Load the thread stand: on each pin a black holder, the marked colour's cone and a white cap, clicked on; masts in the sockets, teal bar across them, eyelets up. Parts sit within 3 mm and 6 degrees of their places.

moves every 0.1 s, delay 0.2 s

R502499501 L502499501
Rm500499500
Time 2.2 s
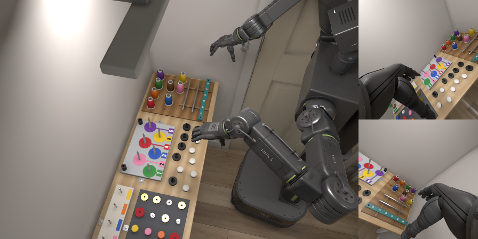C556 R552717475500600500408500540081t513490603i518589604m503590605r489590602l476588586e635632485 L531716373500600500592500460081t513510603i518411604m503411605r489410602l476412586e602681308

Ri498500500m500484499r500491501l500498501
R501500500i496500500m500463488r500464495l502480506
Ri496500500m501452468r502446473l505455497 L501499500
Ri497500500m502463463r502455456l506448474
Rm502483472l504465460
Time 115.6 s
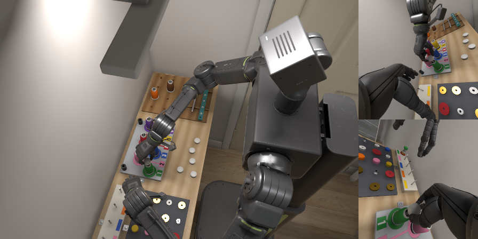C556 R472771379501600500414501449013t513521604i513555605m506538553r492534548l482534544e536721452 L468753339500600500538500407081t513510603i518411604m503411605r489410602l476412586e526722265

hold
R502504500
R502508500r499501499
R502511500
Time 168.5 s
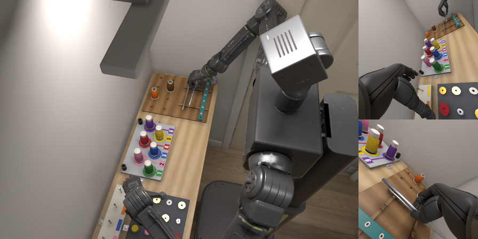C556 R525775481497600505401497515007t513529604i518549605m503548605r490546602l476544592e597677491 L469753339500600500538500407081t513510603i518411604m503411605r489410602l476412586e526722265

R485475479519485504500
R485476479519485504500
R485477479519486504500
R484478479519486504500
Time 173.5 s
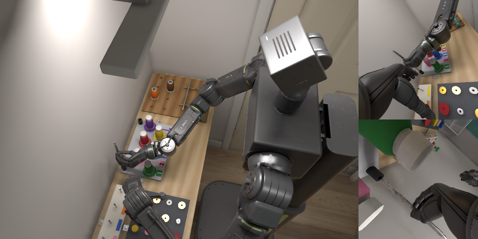C556 R445764382408507540461508408007t513528605i518548605m503548605r490546602l476544592e541732438 L468753339500600500538500407081t513510603i518411604m503411605r489410602l476412586e526722265

R501505500
R501502501
hold
hold
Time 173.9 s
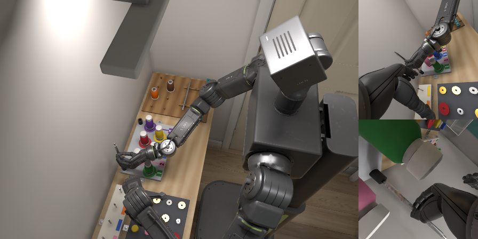C556 R445766382408507540461508408007t512528605i517548605m503548605r490546602l476544592e541733437 L468753339500600500538500407081t513510603i518411604m503411605r489410602l476412586e526722265

hold
R502500500t501504499i500498499m501500500r499500500
Rt500501500i500499500m501500500r499500500
R503499500t500499500i500501500m500501500r500501500l500501500
R504498499t500499500i500501500m499501500l500502500
R509494497t500498500i500502500m499502500r501502500l500503500
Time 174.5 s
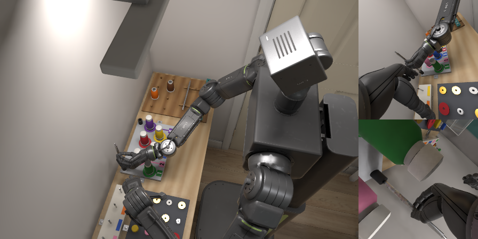C556 R445766382408507540461508408008t511528605i517548605m504548605r489546602l476544592e542733437 L468753339500600500538500407081t513510603i518411604m503411605r489410602l476412586e526722265

R515488495t500497500i500503500m500503500r501503500l500503500
R517482493495500496500t501495500i500506500m500506500r500508500l499507500
R515477493490501492500t501492500i500509500m500510500r500512500l500512500e501496512
R511475494485501489500t501494499l500513500e497493512
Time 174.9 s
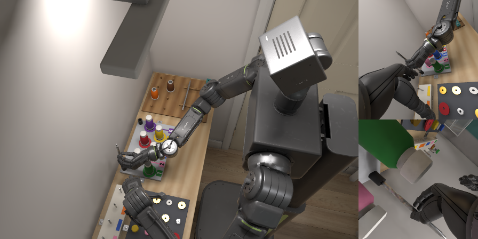C556 R447765381408507539461508408012t511526605i517550605m503550605r490548602l476547592e543734438 L468753339500600500538500407081t513510603i518411604m503411605r489410602l476412586e526722265

R507474494483501488500l501508500
R505475495482501487500l501505500
R504476495481501487500
R504476496481501487500r499500500
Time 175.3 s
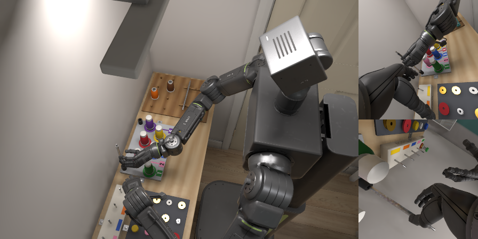C556 R451757378410523538460499408027t512519604i517559605m503559605r490559602l476559592e543732442 L468753339500600500538500407081t513510603i518411604m503411605r489410602l476412586e526722265

R504476496481501487500
R503475496481501486500
R503475496481501486500
R502475496482501486500
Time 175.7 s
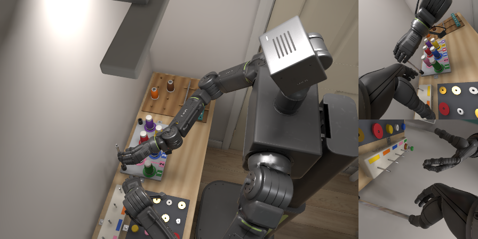C556 R452750376416545532458485411028t512519604i517559606m503560605r489560602l477562592e541729445 L468753339500600500538500407081t513510603i518411604m503411605r489410602l476412586e526722265

R502475496482501487500
R500477497482501487500
R498479498481501487500
R496482499481501486500
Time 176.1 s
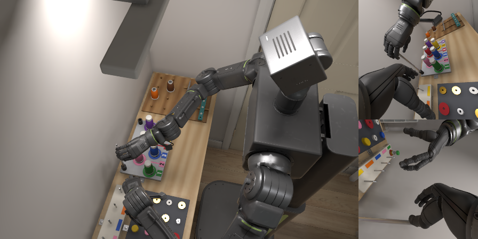C556 R453743374426564521453473416028t512519604i517559606m503560605r489560602l477562592e537725447 L468753339500600500538500407081t513510603i518411604m503411605r489410602l476412586e526722265

R494484500481501486500
R492487501481501486500
R490490501481501486500
R489492502481501487500
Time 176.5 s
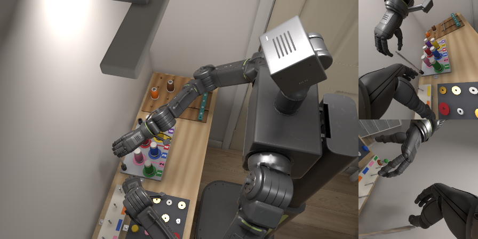C556 R452737373437578506447463424028t512519604i517559606m503560605r489560602l477562592e535722449 L468753339500600500538500407081t513510603i518411604m503411605r489410602l476412586e526722265

R487495503481502487500
R484497504482502487500
R482498504482501487500e489487501
R483499504485501489500
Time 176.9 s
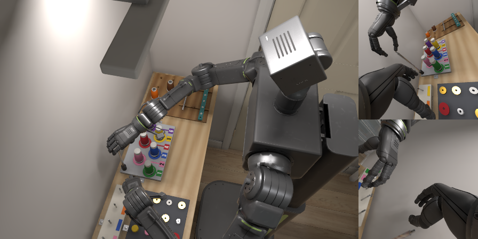C556 R448734373451586488439456434028t512519604i517559606m503560605r489560602l477562592e533719449 L468753339500600500538500407081t513510603i518411604m503411605r489410602l476412586e526722265

R487499504489501492500
hold
R498499501497500498500
hold
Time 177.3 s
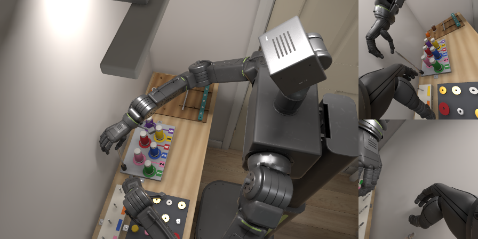C556 R443734373463589473432454443028t512519604i517559606m503560605r489560602l477562592e529715449 L468753339500600500538500407081t513510603i518411604m503411605r489410602l476412586e526722265

hold
hold
hold
R505500500
R508503498
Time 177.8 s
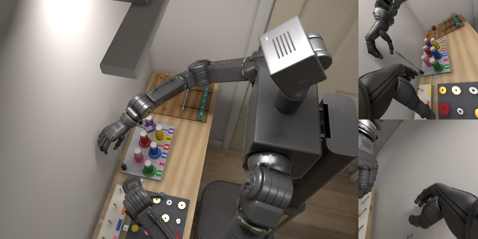C556 R442734373464589470431454444028t512519604i517559606m503560605r489560602l477562592e529715449 L468753339500600500538500407081t513510603i518411604m503411605r489410602l476412586e526722265

R508513498
R505526499
R503540500
R502548500
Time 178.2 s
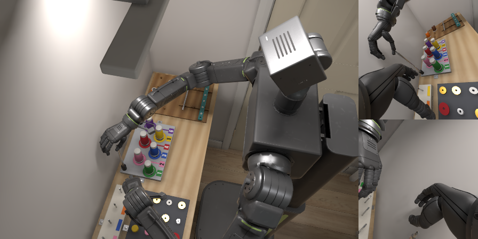C556 R444737373464589470431454444028t512519604i517559606m503560605r489560602l477562592e530716449 L468753339500600500538500407081t513510603i518411604m503411605r489410602l476412586e526722265

R502544500
R501535501
R501529501
R499526502
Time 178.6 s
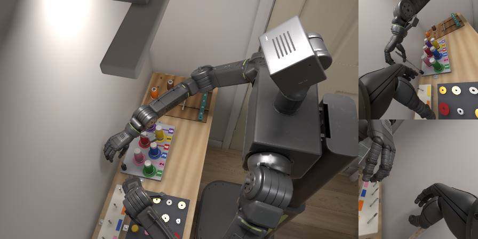C556 R444752373464589470431454444028t512519604i517559606m503560605r489560602l477562592e533721447 L468753339500600500538500407081t513510603i518411604m503411605r489410602l476412586e526722265

R497525503
R496525504
R496524503
R498519502
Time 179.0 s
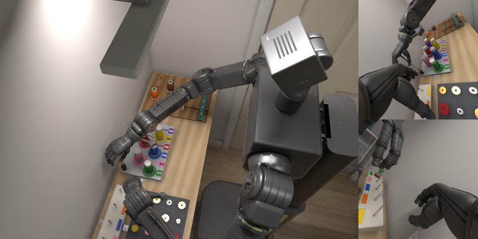C556 R443760373464589471432454444028t512519604i517559606m503560605r489560602l477562592e533722445 L469753339500600500538500407081t513510603i518411604m503411605r489410602l476412586e526722265

R500514501
L500500501
hold
hold
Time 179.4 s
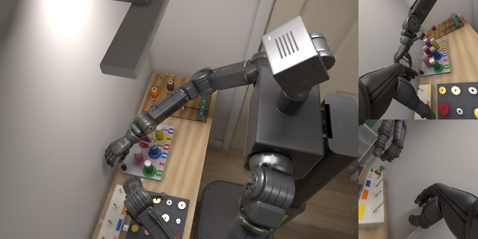C556 R442763374463589472432454443028t512519604i517559606m503560605r489560602l477562592e532722443 L469753339500600500538500407081t513510603i518411604m503411605r489410602l476412586e526722265

R502503500t500502500i500498500m500498500r500498500l500498500
R502489500t500503500m500499500
R502468500t501504500i500497500
R502445501t501500500i500499500
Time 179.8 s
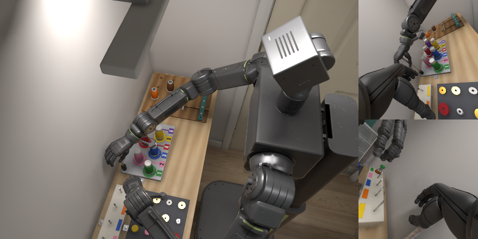C556 R442763374464589473431455443027t512519604i517558606m503559605r489559602l477561592e531722443 L469753339500600500538500407081t513510603i518411604m503411605r489410602l476412586e526722265

R507433506498501500500t500503500i500498500m500499500
R513436515499503499500t500499500i500501500
R522458531500507497500e514491531
R530484545500510495500
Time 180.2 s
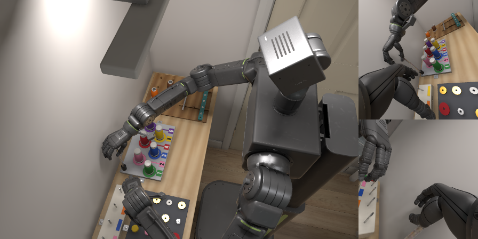C556 R443746375464589471431454444023t513522604i517556606m503558605r489558602l477560592e532720447 L468753339500600500538500407081t513510603i518411604m503411605r489410602l476412586e526722265

R535506555500512493500
R537517558501513492500
R538523558501513492500
R538525557501513492500
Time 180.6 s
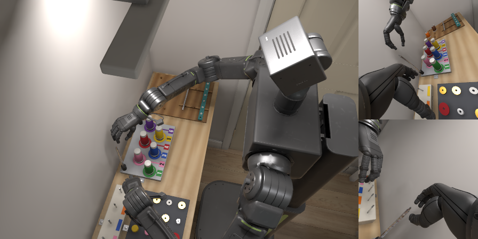C556 R452740390466591475422458453024t513521604i517557606m503558605r489558602l477560592e540718459 L468753339500600500538500407081t513510603i518411604m503411605r489410602l476412586e526722265

R538526557501513492500
R538526557501513492500
R538526558502513493500
R538526558502513493500
